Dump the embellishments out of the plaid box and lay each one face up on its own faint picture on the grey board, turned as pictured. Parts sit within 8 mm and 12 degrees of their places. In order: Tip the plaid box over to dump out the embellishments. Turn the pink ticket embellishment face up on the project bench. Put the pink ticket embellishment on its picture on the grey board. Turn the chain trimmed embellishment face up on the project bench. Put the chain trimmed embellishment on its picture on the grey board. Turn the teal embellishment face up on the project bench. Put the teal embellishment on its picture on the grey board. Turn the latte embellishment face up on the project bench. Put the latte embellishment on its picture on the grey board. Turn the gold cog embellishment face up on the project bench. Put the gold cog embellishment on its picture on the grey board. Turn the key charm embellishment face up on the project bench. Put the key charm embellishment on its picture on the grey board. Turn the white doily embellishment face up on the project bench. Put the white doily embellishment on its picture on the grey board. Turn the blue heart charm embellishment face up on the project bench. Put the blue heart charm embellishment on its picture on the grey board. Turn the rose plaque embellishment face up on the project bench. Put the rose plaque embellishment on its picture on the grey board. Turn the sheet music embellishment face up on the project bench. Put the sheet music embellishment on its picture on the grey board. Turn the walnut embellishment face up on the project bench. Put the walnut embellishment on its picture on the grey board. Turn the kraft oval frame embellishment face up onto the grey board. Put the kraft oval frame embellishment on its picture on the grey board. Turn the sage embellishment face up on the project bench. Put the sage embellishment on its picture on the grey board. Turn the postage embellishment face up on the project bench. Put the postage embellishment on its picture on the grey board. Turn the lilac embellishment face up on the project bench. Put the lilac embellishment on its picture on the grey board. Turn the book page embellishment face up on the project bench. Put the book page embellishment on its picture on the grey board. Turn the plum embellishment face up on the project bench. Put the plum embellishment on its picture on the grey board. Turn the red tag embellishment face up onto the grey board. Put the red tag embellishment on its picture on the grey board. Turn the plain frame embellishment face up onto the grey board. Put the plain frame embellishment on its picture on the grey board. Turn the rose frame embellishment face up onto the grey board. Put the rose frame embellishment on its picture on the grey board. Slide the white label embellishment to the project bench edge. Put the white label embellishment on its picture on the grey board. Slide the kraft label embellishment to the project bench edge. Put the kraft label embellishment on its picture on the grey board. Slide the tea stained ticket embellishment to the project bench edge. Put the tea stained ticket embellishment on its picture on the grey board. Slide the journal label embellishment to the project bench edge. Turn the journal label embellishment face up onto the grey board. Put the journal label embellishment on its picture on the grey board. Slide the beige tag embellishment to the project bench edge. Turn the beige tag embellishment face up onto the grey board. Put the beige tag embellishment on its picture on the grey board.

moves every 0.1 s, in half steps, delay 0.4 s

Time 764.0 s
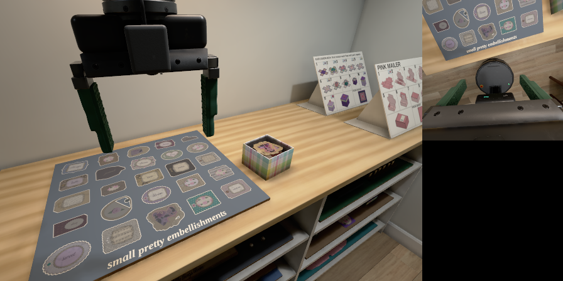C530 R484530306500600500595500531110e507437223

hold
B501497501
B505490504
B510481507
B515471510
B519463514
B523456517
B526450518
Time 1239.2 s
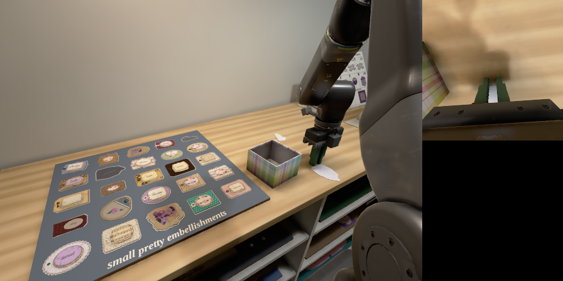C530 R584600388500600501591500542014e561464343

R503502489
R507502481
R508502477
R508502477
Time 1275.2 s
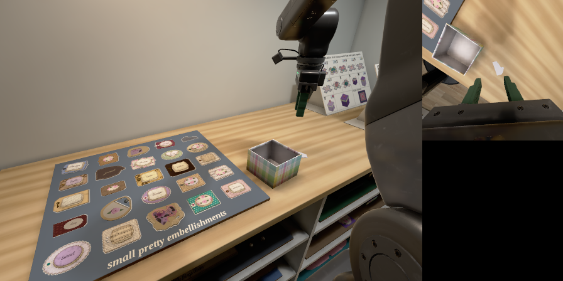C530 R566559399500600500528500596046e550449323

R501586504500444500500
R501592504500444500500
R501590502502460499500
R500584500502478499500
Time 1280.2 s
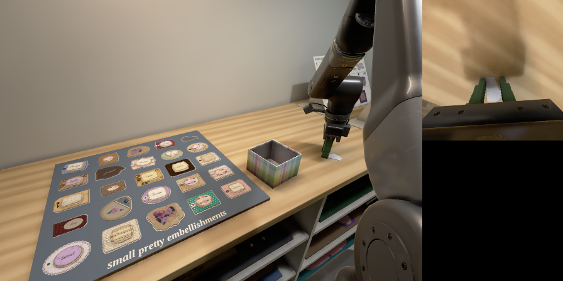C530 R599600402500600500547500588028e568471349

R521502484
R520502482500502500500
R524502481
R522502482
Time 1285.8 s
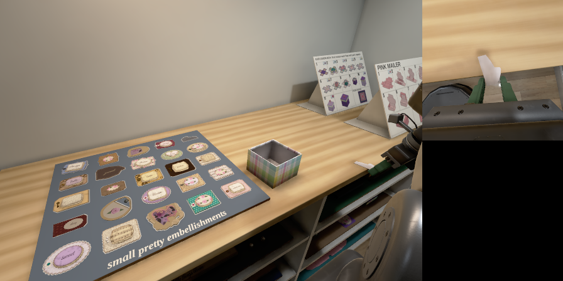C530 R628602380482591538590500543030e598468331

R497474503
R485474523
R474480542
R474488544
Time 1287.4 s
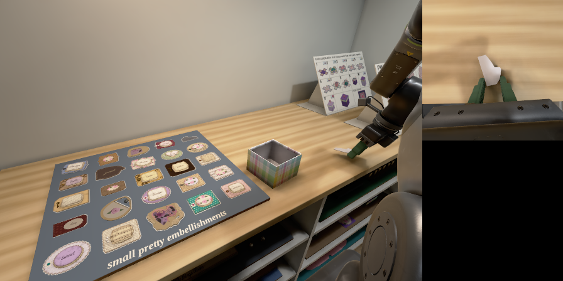C530 R613594396484595525582499557030e583465337

R444486530484472479500
R444488530486472479500
R443488526488474478500
R442488522488474478500
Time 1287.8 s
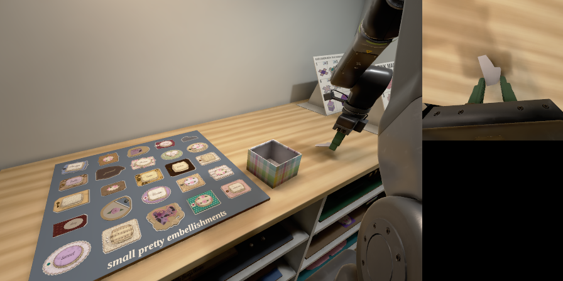C530 R601591404494599509567497574030e571466343

R444488521490474478500
R444490521491474475500
R443490517493476475500
R442490514493476475500
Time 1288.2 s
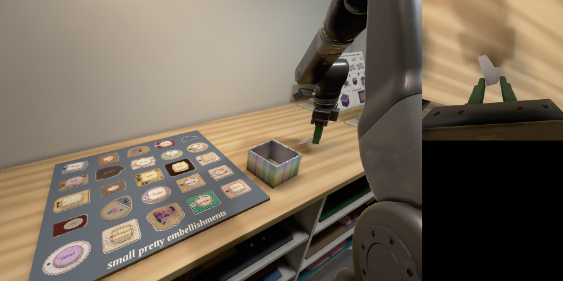C530 R588588410510599499550496587030e558467347

R443490511495476474500
R443492511497476474500
R443492511497476474500
R445492511499478473500
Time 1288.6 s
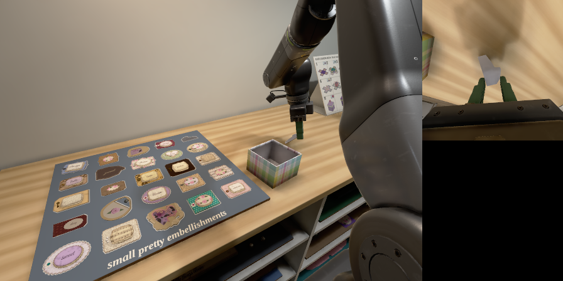C530 R575586414529595496531494595030e546469349

R444492509501478473500
R442490509502476475500
R442490507503478474500
R443494505503480474500
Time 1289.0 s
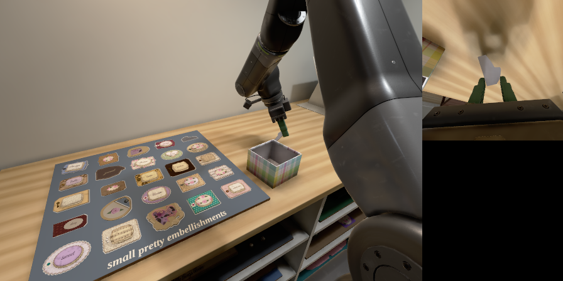C530 R564585417546589500514492599030e537470350

R445496502505480474500
R446494500507480473500
R445494496507482473500
R445496494507482473500
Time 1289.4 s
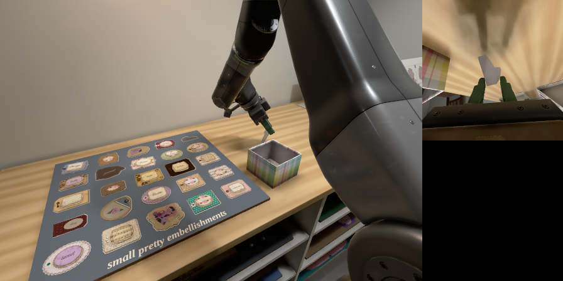C530 R551583419563577511495490599030e525473349

R446496492509482473500
R447498487512484474500
R446500485512486476500
R446500485514488476500
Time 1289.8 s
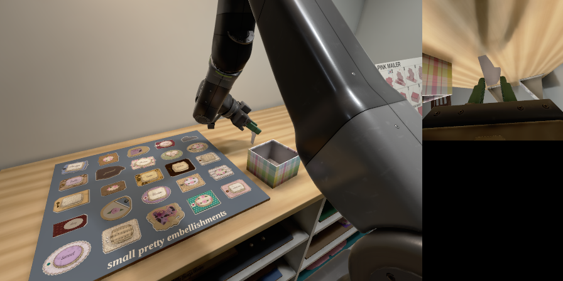C530 R537582419576560527476487596030e512478348

R447500481514488474500
R449502478514488476500
R458508482513490480500
R467514486510494485500
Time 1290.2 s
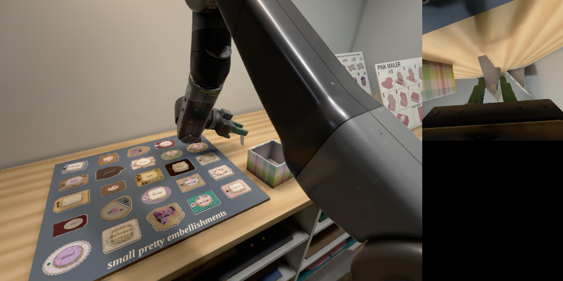C530 R526582417581544539464485592030e503482347

R479516491506496492500
R490512494501498498516
R499506496
hold
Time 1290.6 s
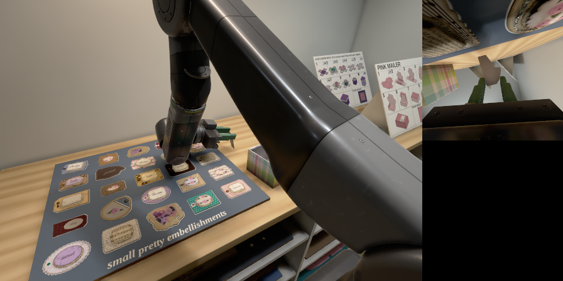C530 R516584413584525549454483587030e493490346

R501500498
hold
hold
hold
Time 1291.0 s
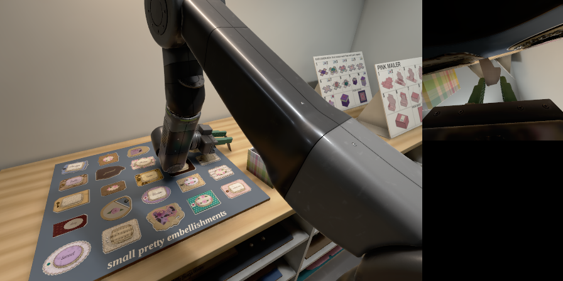C530 R513586412584522550452483586030e489494346

hold
hold
hold
R502498499
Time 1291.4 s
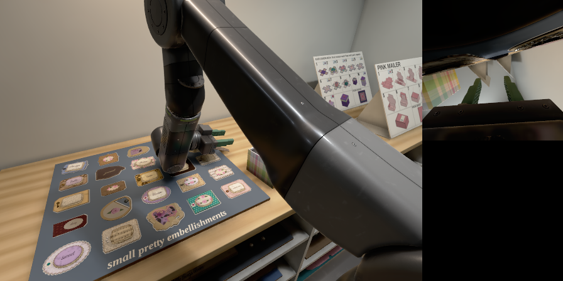C530 R513586412584522550453483586046e489494346

hold
R504498499
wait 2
R500492500493498512500
R499486498486496524500
R499488496478494535500
R497498495470492543500
R494508493467492546500
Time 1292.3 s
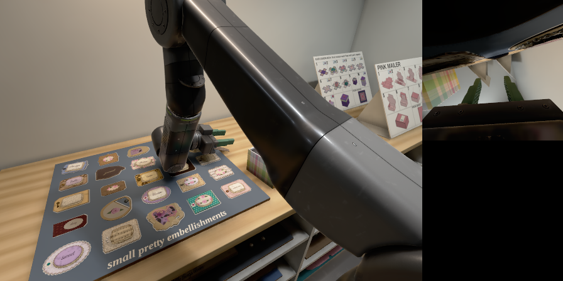C530 R514586412583523550453483586046e490492345

R492514492467492546500
R492516494464494545500
R492516494464494545500
R492516494465496547500
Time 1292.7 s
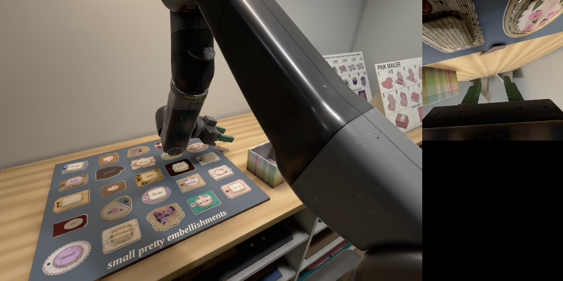C530 R513584412572550548453485587046e497480341

R494516493465498547500
R494516493467498546500
R494516491467498546500
R494514491471498539500
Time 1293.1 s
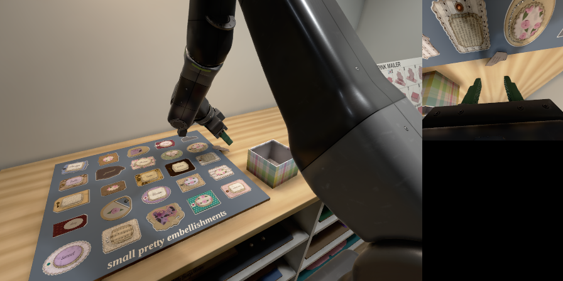C530 R511589410543585530452493587046e509469338

R495510495479498530500
R495504495488500518500
hold
hold
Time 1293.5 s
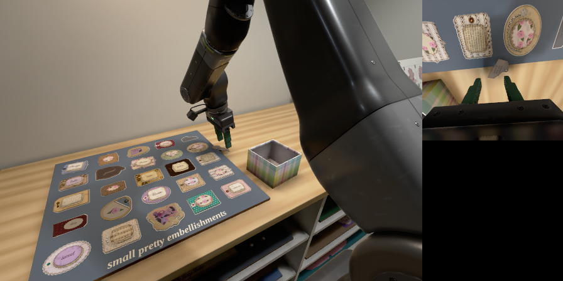C530 R510592409514598510452498588046e515468341

hold
hold
hold
R498502507497500505534
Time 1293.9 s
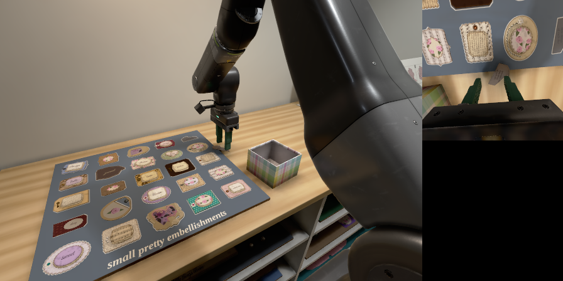C530 R509594409500600500452500588046e519469344

R491504515493500512500
R489508520492500517500
R487508520491500519500
R490514517492500517500
R495520512495500512500
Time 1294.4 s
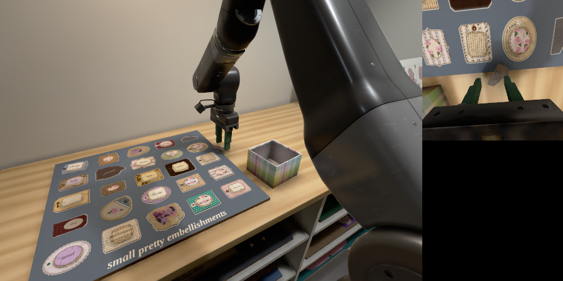C530 R508594410495600497452500588046e520471346

R497516503
R498510501
R499504498500500500500
hold
